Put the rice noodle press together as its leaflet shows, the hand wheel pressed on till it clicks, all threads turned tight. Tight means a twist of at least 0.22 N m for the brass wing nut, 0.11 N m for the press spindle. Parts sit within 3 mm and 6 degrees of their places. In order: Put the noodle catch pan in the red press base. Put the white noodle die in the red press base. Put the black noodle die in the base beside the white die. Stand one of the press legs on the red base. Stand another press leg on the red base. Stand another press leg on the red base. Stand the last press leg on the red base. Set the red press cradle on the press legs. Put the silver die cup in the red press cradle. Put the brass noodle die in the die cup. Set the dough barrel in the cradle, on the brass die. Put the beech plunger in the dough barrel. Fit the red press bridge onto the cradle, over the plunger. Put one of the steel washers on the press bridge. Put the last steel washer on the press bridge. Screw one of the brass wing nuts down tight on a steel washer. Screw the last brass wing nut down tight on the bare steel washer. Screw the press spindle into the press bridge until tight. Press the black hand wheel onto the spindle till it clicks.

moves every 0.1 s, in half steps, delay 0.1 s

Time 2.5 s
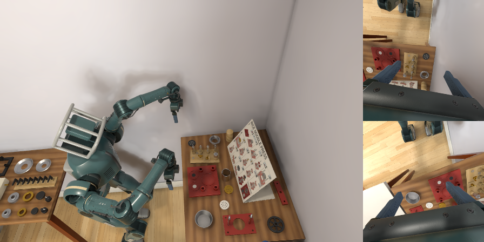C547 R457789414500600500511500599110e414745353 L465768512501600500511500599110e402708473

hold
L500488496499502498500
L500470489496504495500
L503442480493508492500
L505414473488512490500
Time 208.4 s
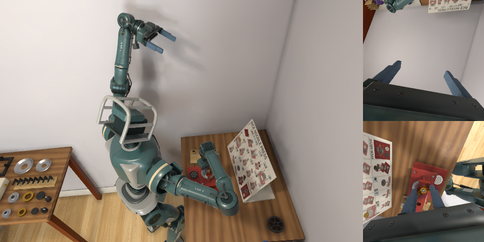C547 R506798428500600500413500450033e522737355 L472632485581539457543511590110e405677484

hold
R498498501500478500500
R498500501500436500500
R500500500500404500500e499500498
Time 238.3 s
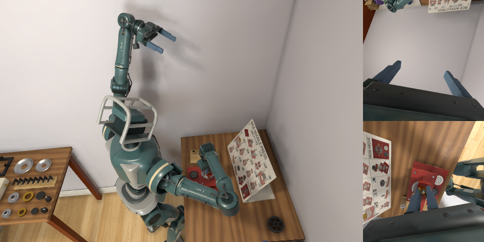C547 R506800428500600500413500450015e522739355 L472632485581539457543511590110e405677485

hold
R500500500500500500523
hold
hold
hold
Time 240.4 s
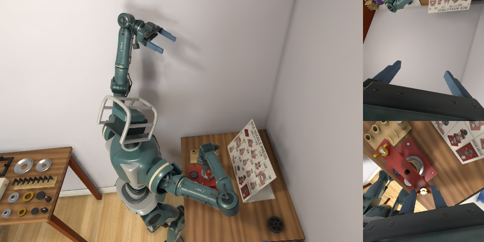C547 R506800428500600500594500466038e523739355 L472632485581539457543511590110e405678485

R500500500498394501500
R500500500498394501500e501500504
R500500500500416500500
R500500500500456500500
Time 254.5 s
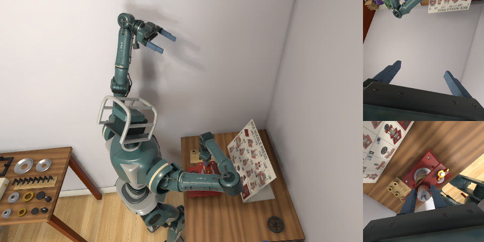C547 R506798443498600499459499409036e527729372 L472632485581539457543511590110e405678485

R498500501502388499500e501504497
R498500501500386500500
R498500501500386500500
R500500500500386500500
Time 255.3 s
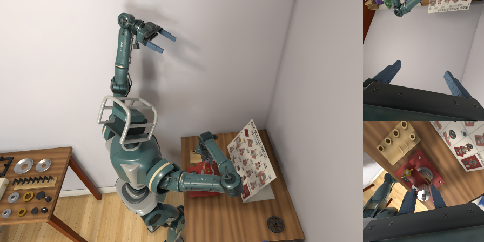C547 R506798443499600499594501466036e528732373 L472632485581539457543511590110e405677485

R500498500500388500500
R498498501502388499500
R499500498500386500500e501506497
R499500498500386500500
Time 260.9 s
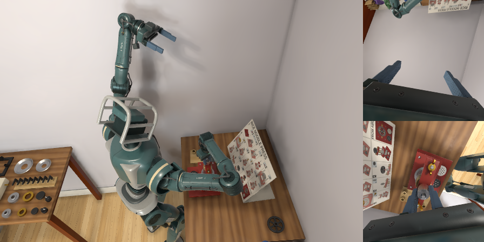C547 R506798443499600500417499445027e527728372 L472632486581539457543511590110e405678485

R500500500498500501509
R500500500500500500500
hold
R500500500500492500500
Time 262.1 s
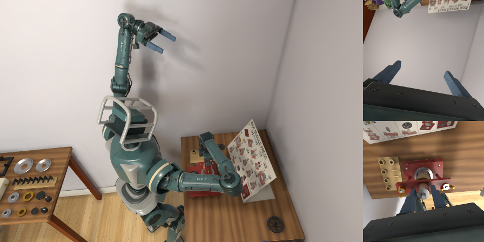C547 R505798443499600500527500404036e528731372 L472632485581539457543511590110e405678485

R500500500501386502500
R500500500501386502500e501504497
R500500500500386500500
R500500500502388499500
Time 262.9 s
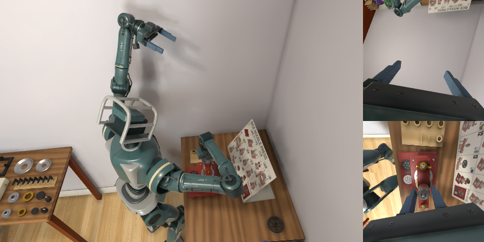C547 R506798443499600499593501536036e528734372 L472632485581539457542511590110e405677484

R500500500501386502500e500502500
R500500500501386502500
R500500500500386500500
R500500500500386500500
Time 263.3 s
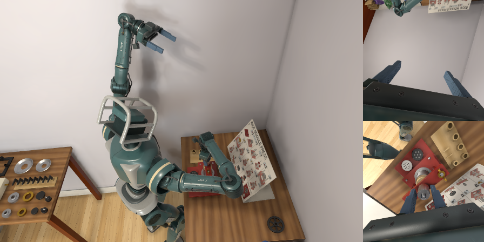C547 R506798443499600499546501589036e529734372 L472632485581539457543511590110e405678485

R500500500500386500500e501502502
R500500500503388501500
R500500500501386502500
R500500500500386500500e501502502
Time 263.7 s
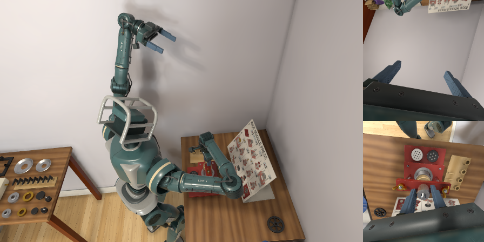C547 R506798443499600500456499590036e529736372 L472632485581539457543511590110e405678485

R500500500500386500500
R500500500502386499500
R500500500500386500500
R500500500500394500500e501502502
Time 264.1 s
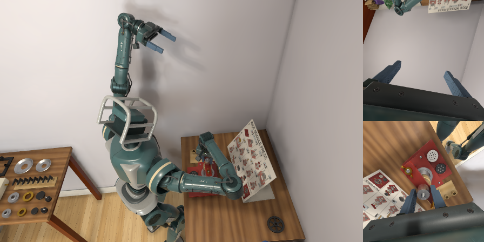C547 R506798443499600500404499527036e529737372 L472632485581539457543511590110e405678485

R500500500500432500500
hold
hold
R500500500500500500464
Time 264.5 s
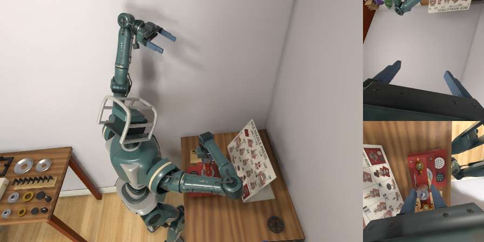C547 R506798443499600499401499487036e529738372 L472632485581539457543511590110e405678485

hold
hold
hold
R500500500500508500500
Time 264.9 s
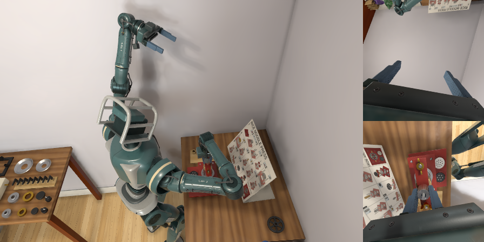C547 R506798443499600499401499487027e529738372 L472632485581539457543511590110e405678485

R500500500500546500500
R500500500500588500500
R500500500500610500500e498492501
R500500500500614500500
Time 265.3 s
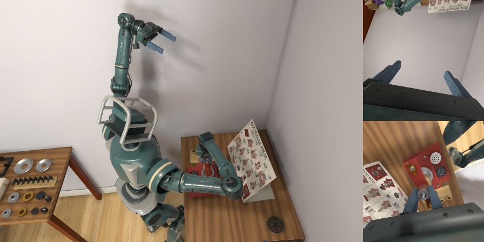C547 R506798443499600500404499529027e529738372 L472632485581539457542511590110e405678485

R500500500500614500500
R500500500500614500500e498492501
R500500500498614501500
R500500500498614501500
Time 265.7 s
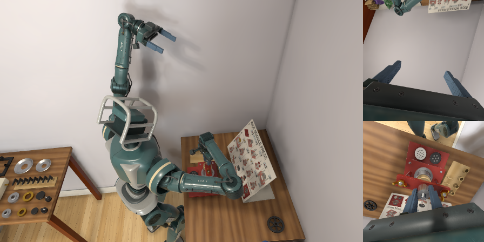C547 R506798443499600500448500586027e529736372 L472632486581539457542511590110e405677484

R500500500498614501500
R500500500498614501500e498490505
R500500500498614501500
R500500500498612501500
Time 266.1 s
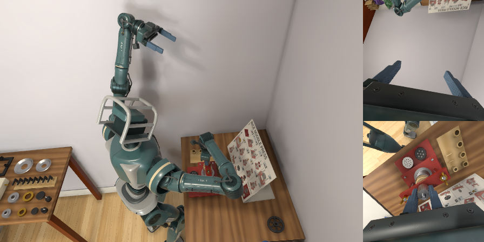C547 R506798443499600500538500592027e529735372 L472632485581539457542511590110e405677484

R499500498498614501500
R499500498498614501500e498490501
R499500498498614501500
R499500498498614501500
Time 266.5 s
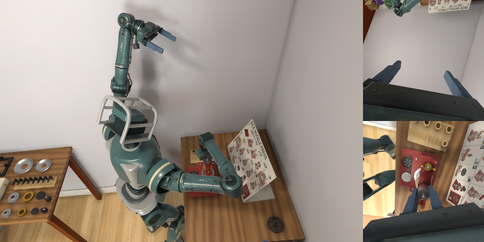C547 R506798443499600500594500534027e528734372 L472632486581539457543511590110e405678485

R499500498498614501500e499492503
R499500498498614501500
R499500498498614501500
R499500498499614503500e497490503
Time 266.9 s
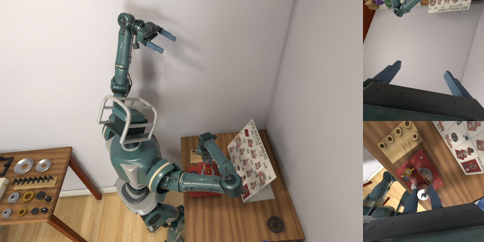C547 R506798443500600500588500453027e528733372 L472632486581539457542511590110e405678485

R497500499499614503500
R497500499498614501500
R497500499498614501500
R500500500499612503500e498492501
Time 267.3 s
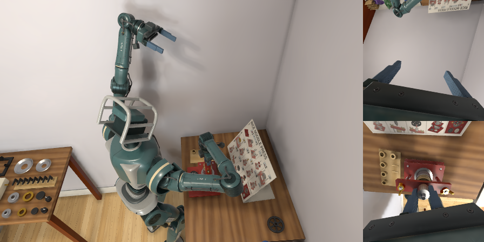C547 R506798443500600500525500403027e528731372 L473632486581539457542511590110e405677484

R500500500498614501500
R498500501498614501500
R498500501500614500500e497490503
R498500501500606500500
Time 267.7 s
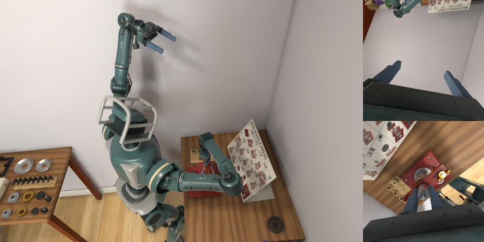C547 R506798443499600500445499416027e528730373 L472632485581539457543511590110e405677484

R500500500498568501500
hold
hold
R498500501
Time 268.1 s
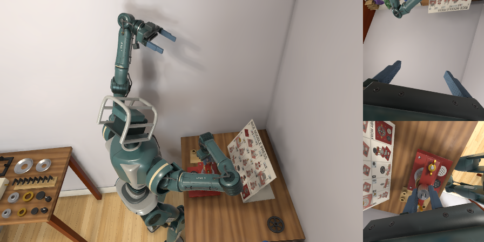C547 R506798443499600500417499445027e527729373 L472632485581539457543511590110e405678485

R498500501500500500510
hold
R500500500
hold
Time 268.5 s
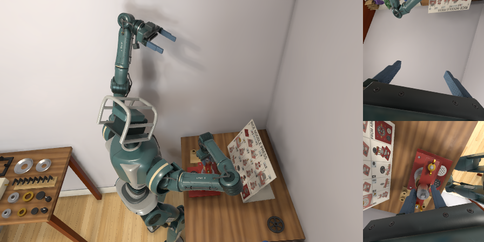C547 R506798443499600500417499445037e527729373 L472632486581539457542511590110e405677485

R502500499498492501500
R500500500500454500500
R500500500501412502500e501504497
R500500500501390502500
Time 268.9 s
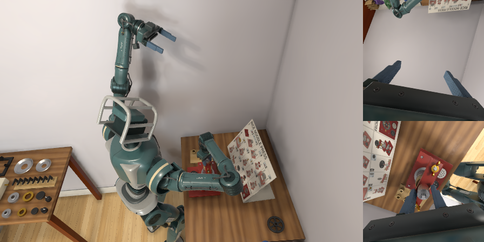C547 R506798443499600500425499434037e527729373 L472632486581539457542511590110e405677485

R500500500500388500500
R500500500500386500500e502506499
R500500500502386499500
R500500500502386499500
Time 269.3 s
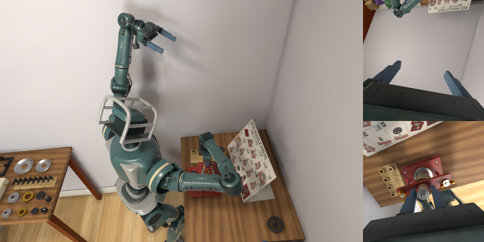C547 R506798443499600499507499400037e528730373 L472632485581539457542511590110e405677484

R500500500500386500500e502506499
R500500500500386500500
R500500500500386500500
R499500498501388502500e500504500
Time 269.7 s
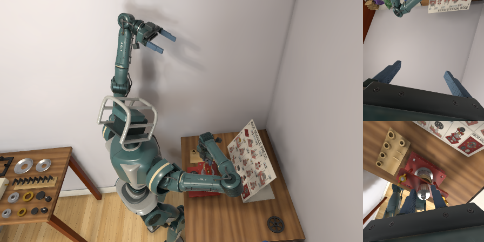C547 R506798443499600500578500438037e528732372 L472632485581539457543511590110e405678485

R500500500501386502500
R500500500500386500500
R500500500500386500500e502506499
R500500500500386500500
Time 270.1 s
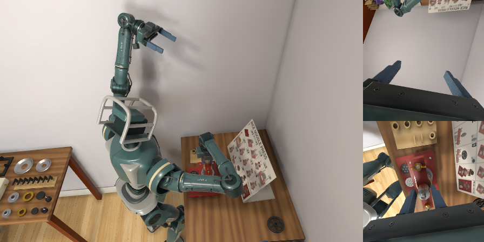C547 R506798443499600499599501516037e529734372 L472632485581539457542511590110e405677484

R500500500501388502500
R500500500501386502500e501504497
R500500500503386501500
R500500500502386499500
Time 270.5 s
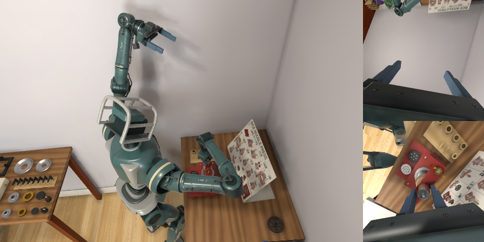C547 R506798443499600499563502578037e529735372 L472632486581539457542511590110e405677484

R500500500500386500500e501504502
R500500500500386500500
R501500502500386500500
R500500500500388500500e502504499
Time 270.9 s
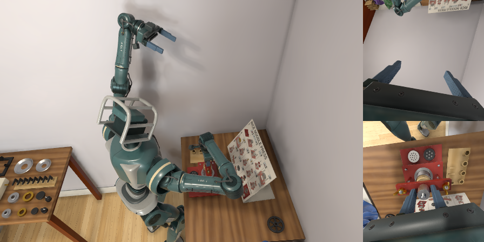C547 R506798443499600500475500597037e529736372 L472632485581539457543511590110e405678485

R500500500500388500500
R500500500500386500500
R500500500500386500500e500500500
R500500500501386502500
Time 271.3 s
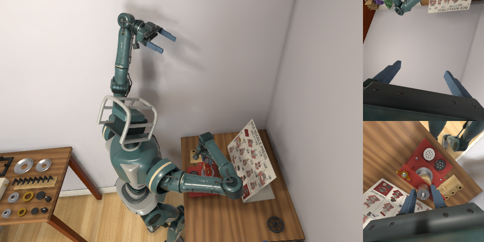C547 R506798443499600499412500547037e529737372 L472632485581539457542511590110e405678485

R500500500501394502500
R500502500500432500500
hold
R500500500500496500500
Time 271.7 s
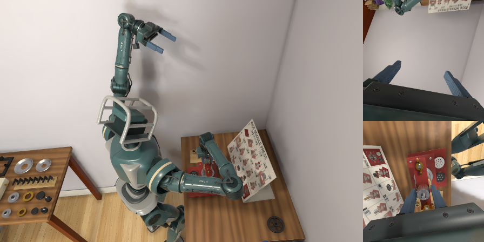C547 R506798443499600500401499487037e529738372 L472632485581539457543511590110e405678485

R500498500500500500463
hold
R500500500
hold
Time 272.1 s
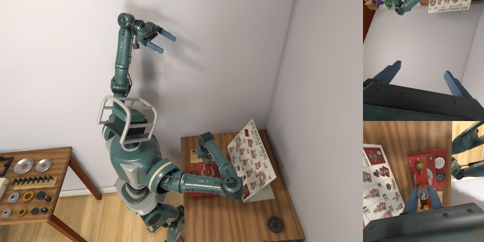C547 R506798443499600500401499487027e529738372 L472632485581539457543511590110e405678485

R500500500500508500500
R500502500500546500500
R500502500500588500500e498492501
R499502498500610500500
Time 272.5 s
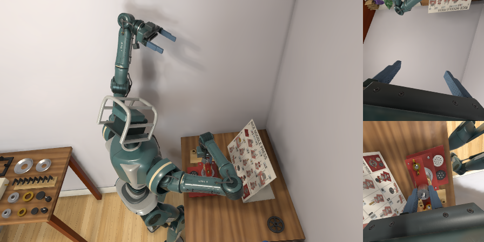C547 R506798443499600500400499501026e529738372 L472632485581539457543511590110e405678485

R499502498500614500500
R500502500498614501500e500494500
R500502500498614501500
R499502498498614501500
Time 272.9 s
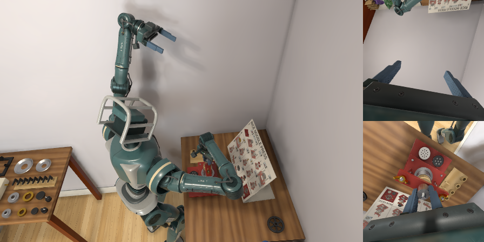C547 R506798443499600500440499580026e529737372 L472632485581539457542511590110e405678485

R499502498498614501500e498492505
R499502498498614501500
R498502501498612501500
R498502501498614501500
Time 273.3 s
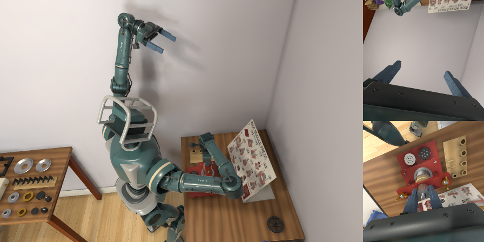C547 R506798443499600500508500600026e529735372 L472632486581539457542511590110e405677484

R500502500498614501500e499492503
R500502500498614501500
R498502501498614501500
R500502500498614501500e500490504
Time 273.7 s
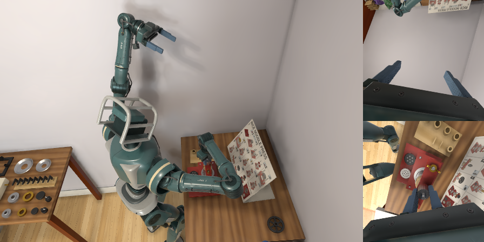C547 R506799443499600500579500561026e529735372 L472632485581539457543510590110e405678485

R500502500498614501500
R498502501498614501500
R500502500498614501500
R500502500499612503500e498490501
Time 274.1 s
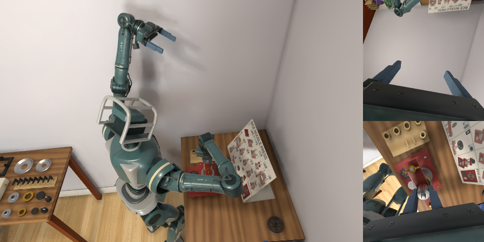C547 R506799443500600500598500483026e528733372 L472632485581539457542511590110e405678485

R500502500499614503500
R500502500498614501500
R500502500498614501500
R500502500500614500500e498492501
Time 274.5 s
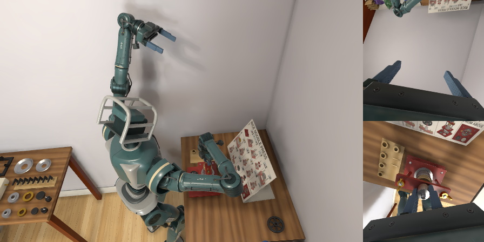C547 R506799443499600500545500411026e528732372 L472632485581539457542511590110e405677484

R500502500498614501500
R500502500498614501500
R500502500500614500500e497490499
R500502500498614501500
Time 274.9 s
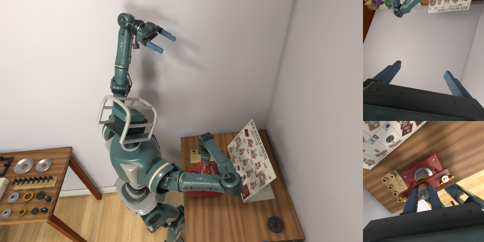C547 R506799443499600500474500403026e528731373 L472632485581539457543511590110e405677484

R500502500498606501500
R499502498500568500500
hold
hold
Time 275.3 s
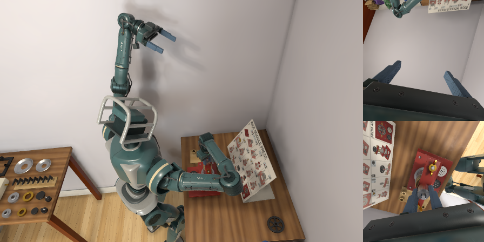C547 R506799443499600500417499444026e527729373 L472632485581539457543511590110e405678485

hold
R500500500500500500510
hold
hold
R500500500
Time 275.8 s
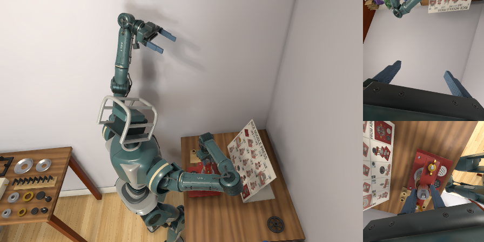C547 R506799443499600500417499445036e527729373 L472632485581539457543511590110e405678485

R500500500500492500500
R500500500500456500500
R500500500501416502500e500500500
R500500500501398502500
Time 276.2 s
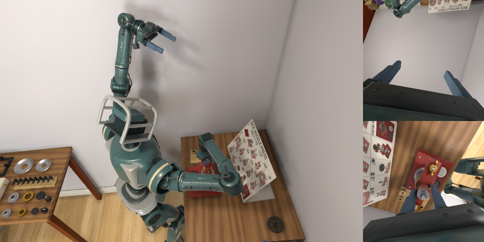C547 R506799443499600500425499434036e528730373 L472632485581539457543511590110e405678485

R500500500500394500500
R500500500500392500500
R500500500500392500500e501504502
R500500500502394499500
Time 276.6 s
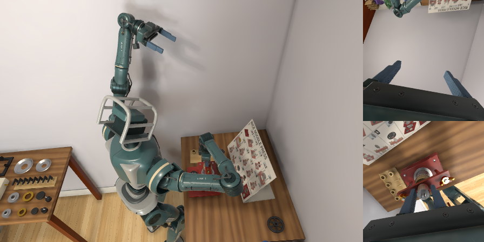C547 R506799443499600499491499400036e528731373 L472632486581539457542511590110e405677484

R500500500502394499500
R500500500500392500500
R500500500500392500500e501502497
R500500500501392502500
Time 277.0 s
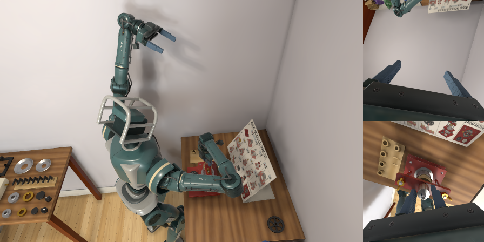C547 R506799443499600500564500423036e528733372 L472632485581539457542511590110e405677484

R500500500501394502500
R500500500500394500500e501502502
R500500500500392500500
R500500500500392500500
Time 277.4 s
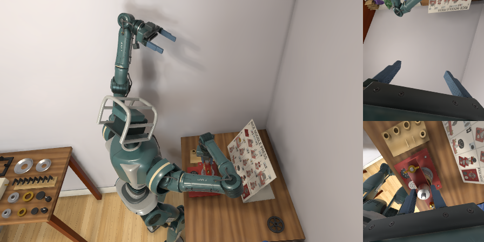C547 R506799443499600499598501481036e528733372 L472632485581539457543511590110e405678485

R500502500501394502500
R500500500503394501500e499504498
R502500499502392499500
R500500500500392500500
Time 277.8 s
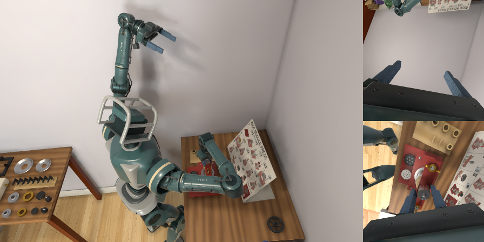C547 R506799443499600500577501564036e529735372 L472632486581539457542511590110e405678485

R500500500500392500500
R501500502500394500500e501500502
R500500500500394500500
R500500500501392502500
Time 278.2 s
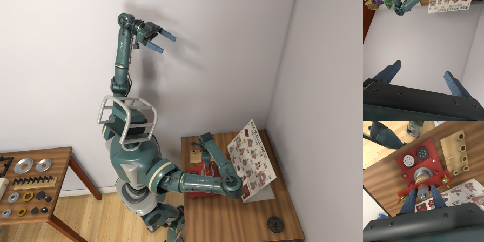C547 R506799443499600500509501600036e529736372 L472632485581539457543511590110e405678485

R500500500501392502500e500504500
R500500500500394500500
R500500500500400500500
R500500500500436500500
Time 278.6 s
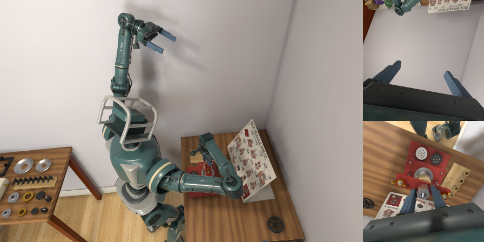C547 R506799443499600500436500577036e529737372 L472632485581539457543511590110e405678485

R500500500500476500500
hold
R500500500500500500464
hold
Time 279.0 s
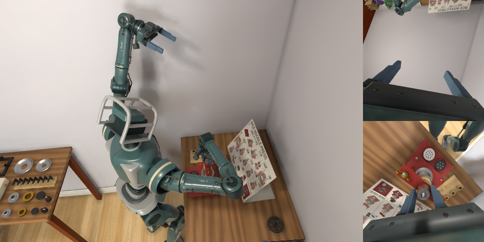C547 R506799443499600499417499556036e529737372 L472632485581539457543511590110e405678485

hold
hold
R500500500500508500500
R500500500500544500500
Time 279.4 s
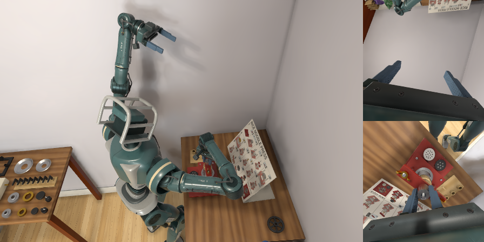C547 R506799443499600499417499556027e529737372 L472632485581539457543511590110e405678485

R500500500500584500500e499492496
R500500500500604500500
R500500500500606500500
R500500500500606500500e498492501
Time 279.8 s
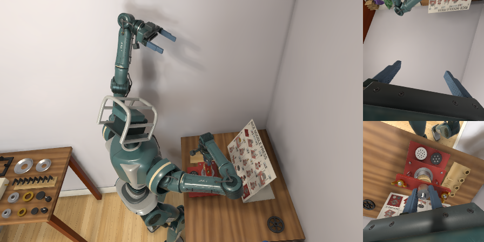C547 R506799443499600500446500584027e529737372 L472632485581539457543511590110e405678485

R500500500499608498500
R500500500497608499500
R500500500498608501500
R500500500498608501500e499494503
